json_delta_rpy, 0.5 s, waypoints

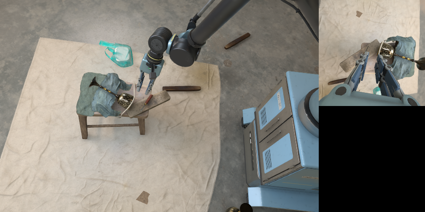R 938 -133 449, 18 25 -95, 97 -20 13, 26. Camera 899 480 1436, -3 -47 -88, -99 -9 8

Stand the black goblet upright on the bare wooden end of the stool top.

{"arm": {"position": {"x": 47.8, "y": 5.7, "z": 0.0}, "rotation": {"roll": -23.7, "pitch": -4.3, "yaw": 26.5}}}
